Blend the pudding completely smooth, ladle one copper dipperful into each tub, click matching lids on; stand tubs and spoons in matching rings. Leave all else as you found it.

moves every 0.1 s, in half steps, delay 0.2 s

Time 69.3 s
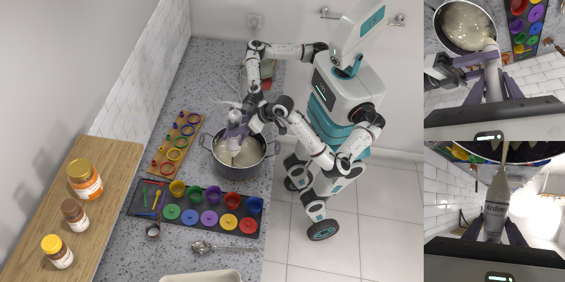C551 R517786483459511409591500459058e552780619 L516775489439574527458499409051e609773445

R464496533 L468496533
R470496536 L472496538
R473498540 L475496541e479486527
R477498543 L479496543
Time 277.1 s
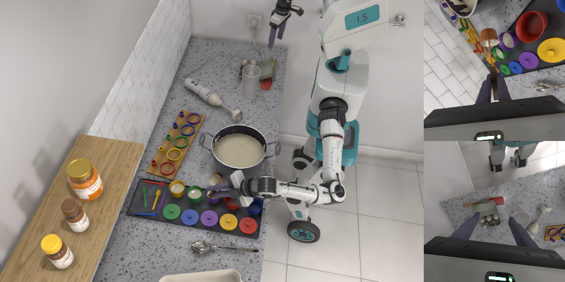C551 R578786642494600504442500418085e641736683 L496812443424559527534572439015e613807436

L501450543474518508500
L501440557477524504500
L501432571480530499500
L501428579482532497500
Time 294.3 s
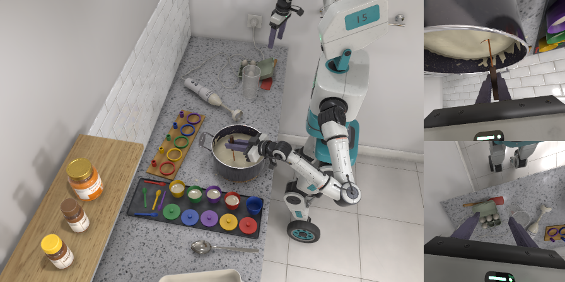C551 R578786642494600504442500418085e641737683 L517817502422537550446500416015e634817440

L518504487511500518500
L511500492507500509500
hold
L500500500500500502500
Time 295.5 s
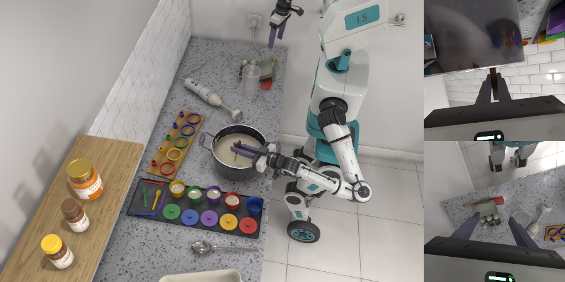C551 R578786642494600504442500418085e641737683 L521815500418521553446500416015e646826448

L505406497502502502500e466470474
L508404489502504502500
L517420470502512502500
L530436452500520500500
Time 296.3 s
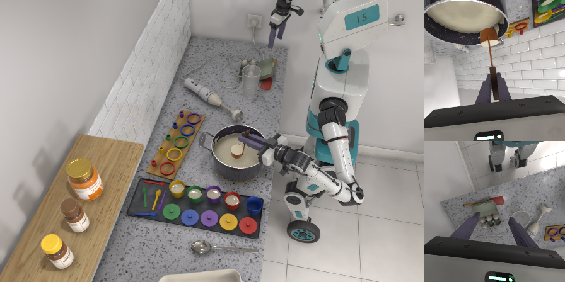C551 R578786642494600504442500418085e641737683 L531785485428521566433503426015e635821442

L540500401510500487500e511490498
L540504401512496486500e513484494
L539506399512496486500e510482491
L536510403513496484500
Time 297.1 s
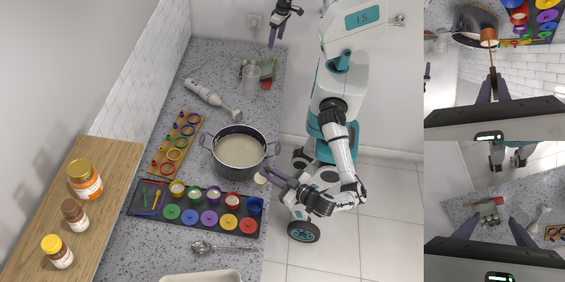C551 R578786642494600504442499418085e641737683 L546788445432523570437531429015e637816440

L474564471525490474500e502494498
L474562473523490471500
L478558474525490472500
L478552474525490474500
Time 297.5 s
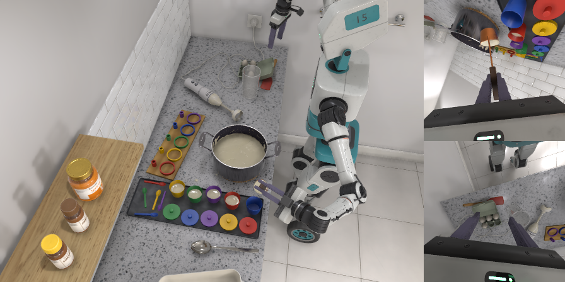C551 R578786642494600504442500418085e641737683 L541801438432524570450555433015e636815439

L480544476526490476500e478508498
L482536477526492476500e474506498
L485532477526492476500
L485528477528490476500
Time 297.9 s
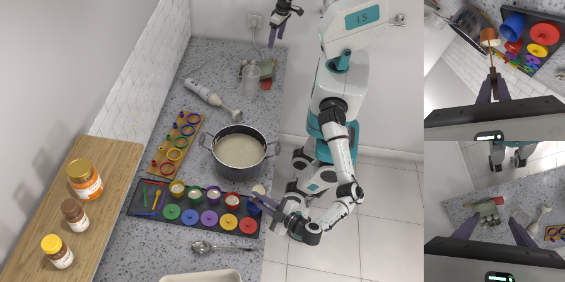C551 R578786642494600504442500418085e641737683 L536811433432522570467575443015e632816439

L487528478528490476500
L489530478528492476500
L491530480528492478500
L493530481528490478500
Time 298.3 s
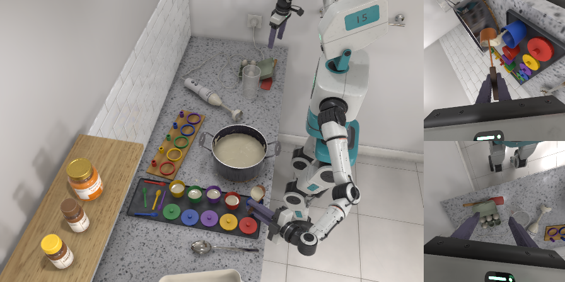C551 R578786642494600504442500418085e641737683 L534818428432520570485590460015e628814438

L495532483530490479500
L497532483530492479500
L497532483530492479500
L498530486530492480500
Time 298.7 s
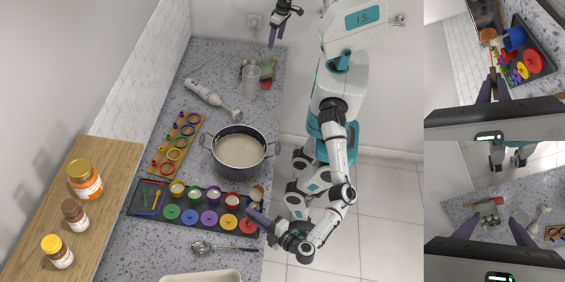C551 R578786642494600504442500418085e641737683 L532825424430516570502598480015e624815438

L502530488531490481500
L502530490531490481500
L504530490531492481500e495504503
L505530493531492483500
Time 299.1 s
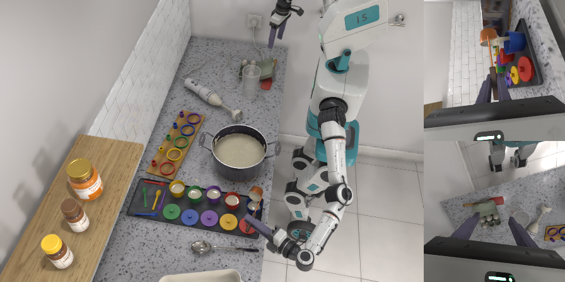C551 R578786642494600504442500418085e641737683 L532831421427510568518598504015e622817438

L505526495529492484500
L505524495525492486500e498524512
L505516497518496489500
L502510498513498494500
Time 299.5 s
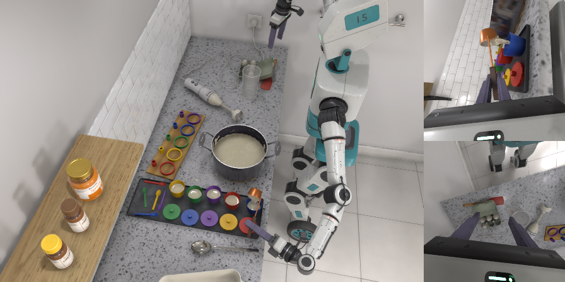C551 R578786642494600504442500418085e641737683 L533837420424505565528592526015e622820440

L500504500
L500500500502500498500
L500500500
hold
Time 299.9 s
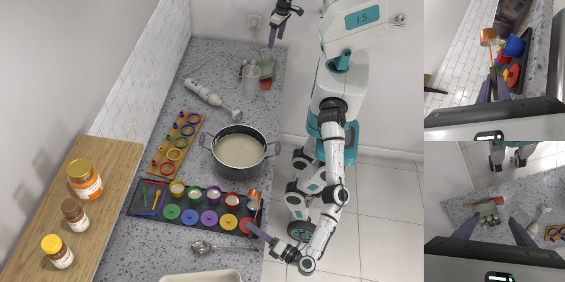C551 R578786642494600504442500418085e641737683 L534839420424503564531589532015e621821441

hold
hold
L502500500502498500500
L502502500504498499500
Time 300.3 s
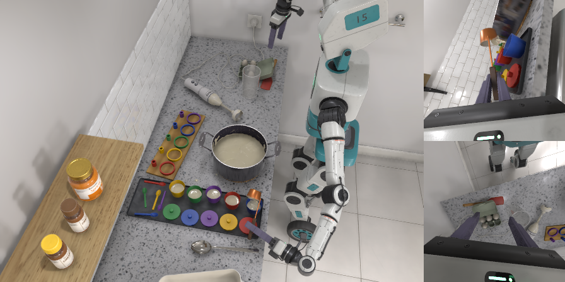C551 R578786642494600504442500418085e641737683 L534839420424504565531589532015e621821440

hold
L500504502504500499500
L502504502507498497500
L502506500509498497500
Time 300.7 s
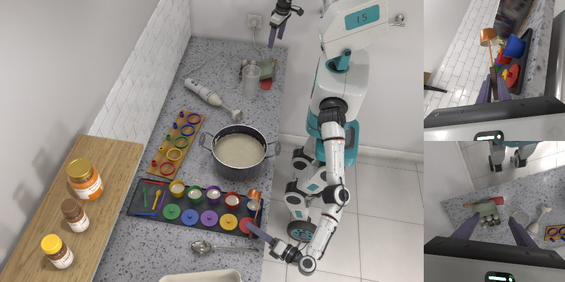C551 R578786642494600504442500418085e641737683 L534839420423503564532588535015e621821441

L504506501509498497500
L502506500509498495500
L502506500509498495500
L502506500509498497500
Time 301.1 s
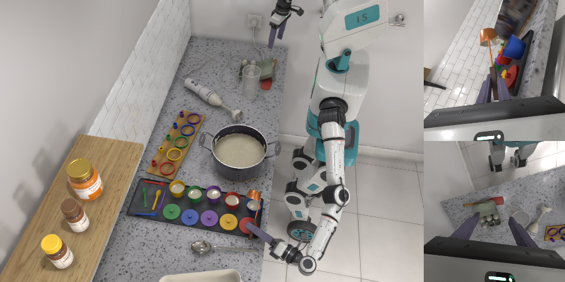C551 R578786642494600504442500418085e641737683 L534841420422501563533585541015e623823442

L502506500507498497500
L502504500505498497500
L502502500504500499500
L502502500504500499500
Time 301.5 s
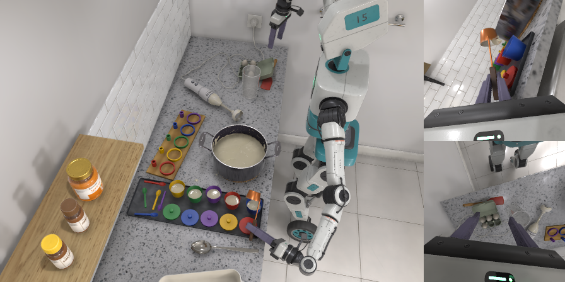C551 R578786642494600504442500418085e641737683 L535842420421500561535582545015e623824442

hold
hold
L500500500
hold
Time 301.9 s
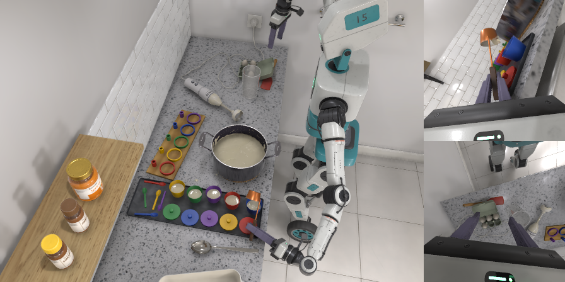C551 R578786642494600504442500418085e641737683 L535842420421499561535581546015e623824442

hold
hold
hold
hold
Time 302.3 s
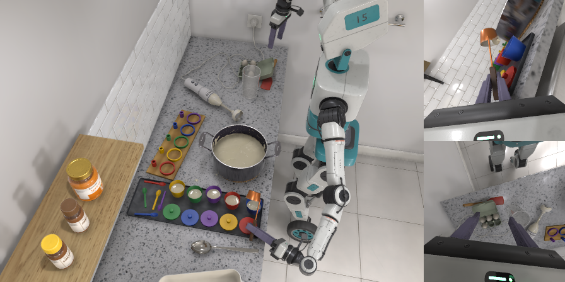C551 R578786642494600504442500418085e641737683 L535842420421499561535581546015e623824442

hold
hold
hold
L500496500498500502500
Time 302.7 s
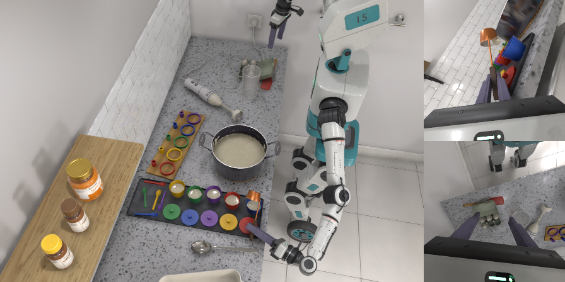C551 R578786642494600504442500418085e641737683 L535842420421499561535581546015e623824442

L498492500493502505500
L496484499484506510500
L494476501476508512500
L494472501471510514500
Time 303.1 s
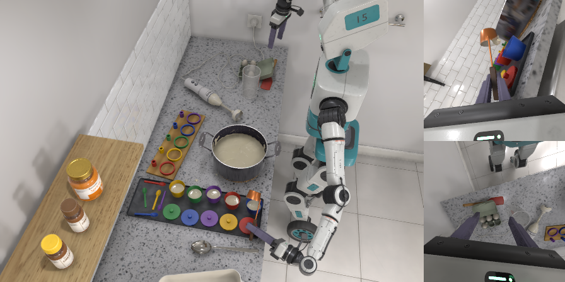C551 R578786642494600504442500418085e641737683 L535841420422500563533585541015e622823442

L494470501469512515500
L494468501469510517500
L495468503469510519500
L499466508469510519500
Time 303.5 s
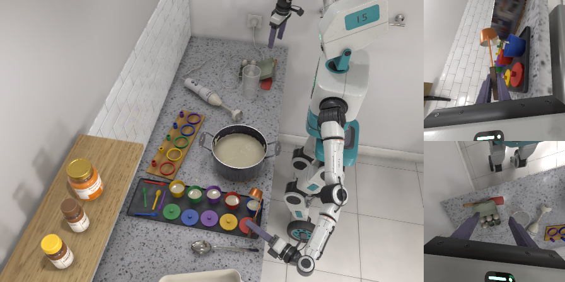C551 R578786642494600504442500418085e641737683 L533834420427507568525595517015e618818439

L500462512470510521500
L503464517470508521500
L505464517472508522500e529494499
L507462517472508522500e525494498
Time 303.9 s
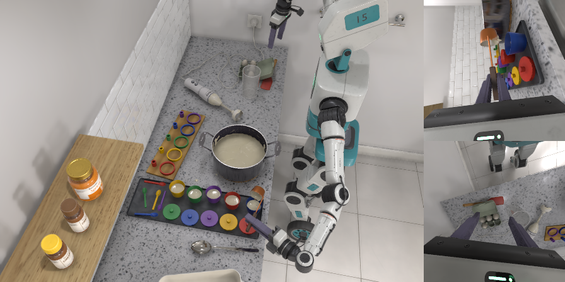C551 R578786642494600504442500418085e641737683 L533827423431512571510599492015e620816438

L505460519470508521500
L505462519470508521500
L507462517472510522500
L505462517472510522500
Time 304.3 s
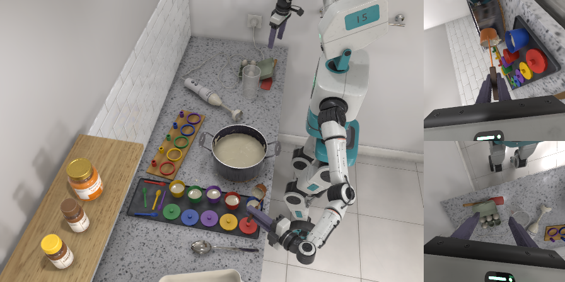C551 R578786642494600504442500418085e641737683 L534818427432518572492595469015e625815438

L503462519470508521500
L497464516470506521500
L486464510472504522500
L460468499474500524500e487490496
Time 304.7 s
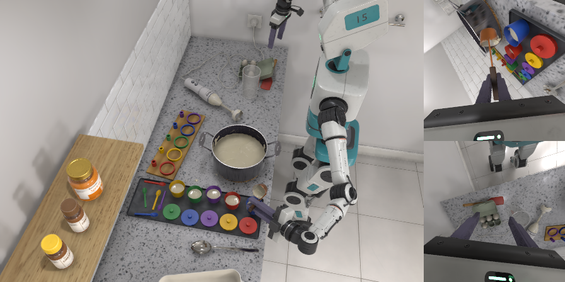C551 R578786642494600504442500418085e641737683 L535810430433523571475583449015e627815438

L433474489476494524500e475486494
L410478479477488527500e462488496
L395478473479484527500e454488497
L389478470479482527500e452484496
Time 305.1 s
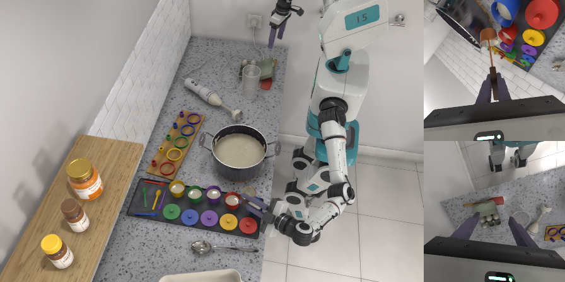C551 R578786642494600504442500418085e641737683 L522804429427523564463565434015e621812437

L389478470479482527500
L391478472479482527500
L391480472479482527500
L399484473480482523500
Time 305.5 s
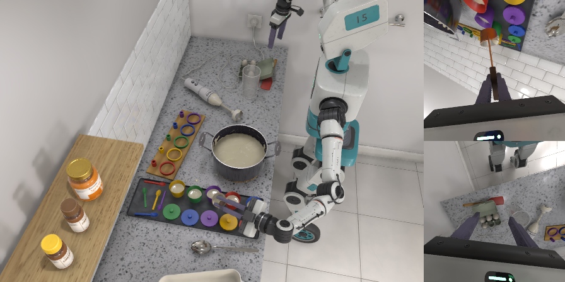C551 R578786642494600504442500418085e641737683 L498800423416516551460546420015e609808436

L409488477483484519500
L418496483484484514500e461466506
L425504486483482507500
L429514488483480503500
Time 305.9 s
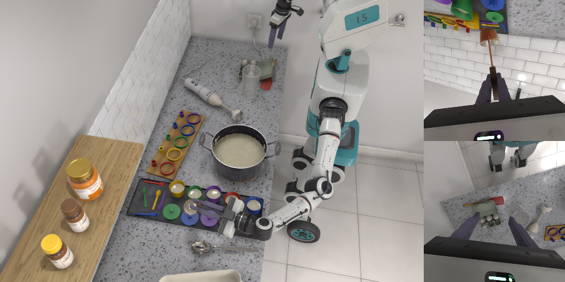C551 R578786642494600504442500418085e641737683 L477797418409509540464528411015e598801437

L428520492484480499500
L424528494483478495500
L422534495481476495500
L419540499481476495500
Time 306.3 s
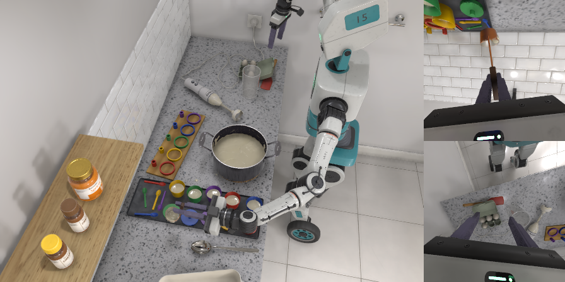C551 R578786642494600504442500418085e641737683 L462801416404514524478515404015e590799440

L421546501483476495500
L439554502487482496500
L463560502492490497500
L484554501496496497500
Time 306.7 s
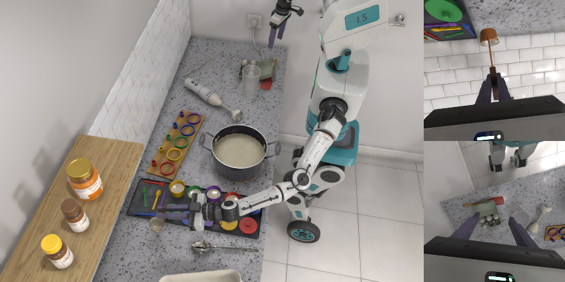C551 R578786642494600504442500418085e641737683 L446811416402519506494502400015e578802448

L494540501
L500524502
L500512502500500500540
L500502500500500500540
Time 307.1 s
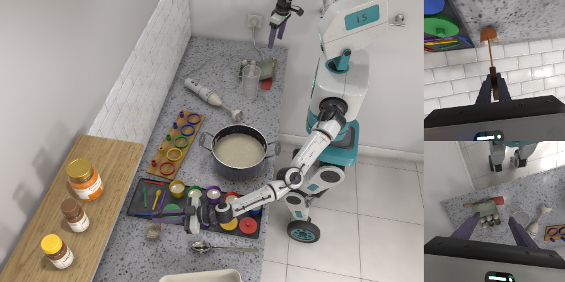C551 R578786642494600504442500418085e641737683 L444820416402520504496500400015e575806451

L500500502500500500540
L500500500500500500540
L500502500500500500540
L500500500500500500525
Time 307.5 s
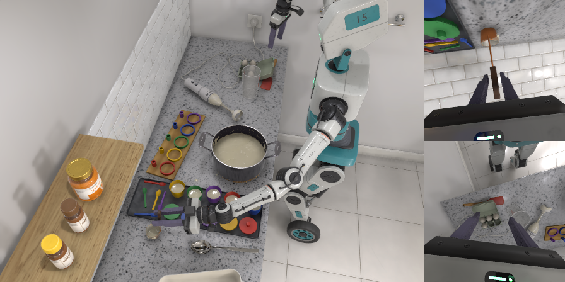C551 R578786642494600504442500418085e641737683 L444820416402520504496500400055e575806452

hold
L500500500
hold
hold
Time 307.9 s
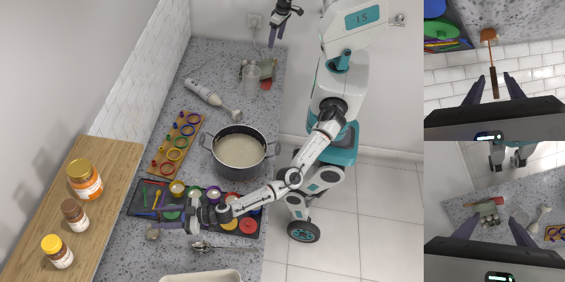C551 R578786642494600504442500418085e641737683 L444820416402520504496500400076e575806452

hold
hold
L510498500
L520496499
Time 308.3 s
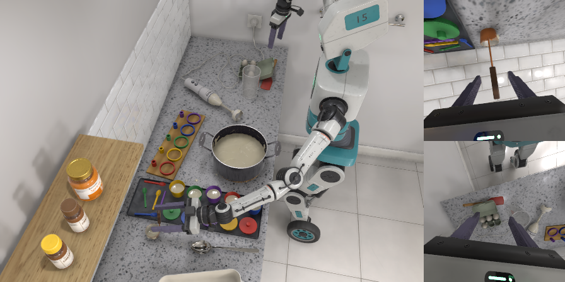C551 R578786642494600504442500418085e641737683 L444820416402520504496500400080e575806452

L539492496
L551490496
L551488500
L544492501
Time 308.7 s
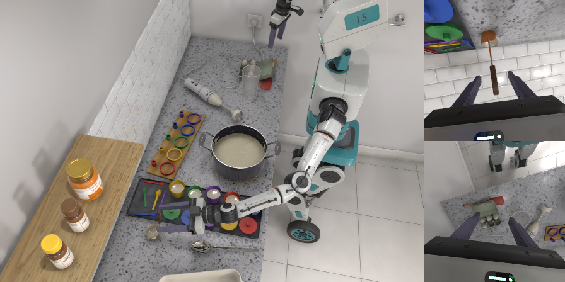C551 R578786642494600504442500418085e641737683 L452819415402520503497500400080e586806444

L542496501500500500460
L542500503500500498500
L544504505503502496500e547502485
L537520512504504490500e534506491
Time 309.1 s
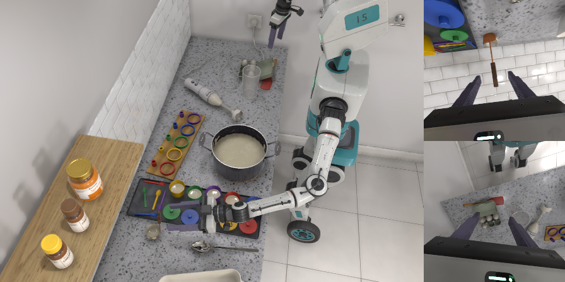C551 R578786642494600504442500418085e641737683 L461817416402520503497500400071e598801437

L521542522505506483500
L511554534504508478500
L511558544502508476500
L518554550500508474500
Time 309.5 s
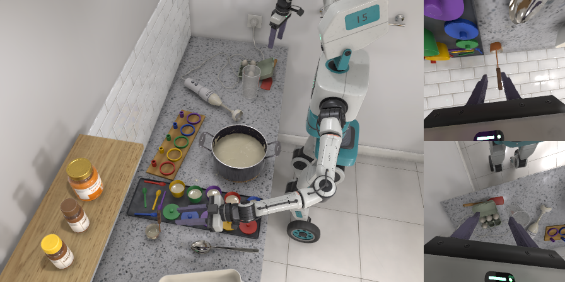C551 R578786642494600504442500418085e641737683 L466825421405531508493504400040e603800436

L525548549496508473500
L530538541494508475500
L533530532491508478500
L531520519493506483500
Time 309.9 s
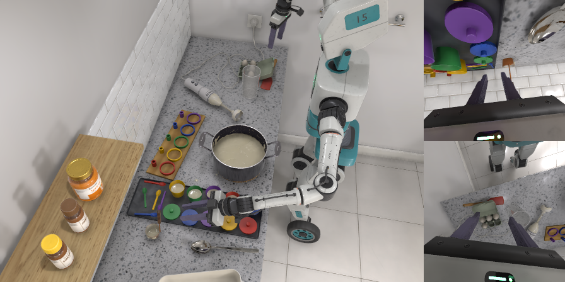C551 R578786642494600504442500418085e641737683 L471835431413548512488503401040e604795435

L523512508494504487500
L512504502
hold
hold
